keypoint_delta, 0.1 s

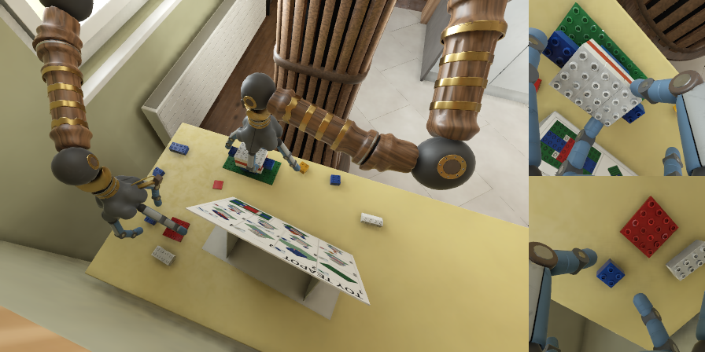R -362 741 242, 14 99 -6, -41 0 -91, 75, tips 0 -47 179, 146 0 158, 0 47 178, -146 0 158. L -17 709 438, -1 100 0, 36 0 93, 56, tips 0 36 177, 116 0 177, 0 -40 177, -127 0 172. Base. Camera 1493, 0 89 46, 100 0 0

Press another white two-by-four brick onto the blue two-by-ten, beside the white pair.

R500500500502501504498501496t500500499i499500501m500500499r500500501 L500500501496499488505499512t500501500i500500500m500500501r499500500 B500500500
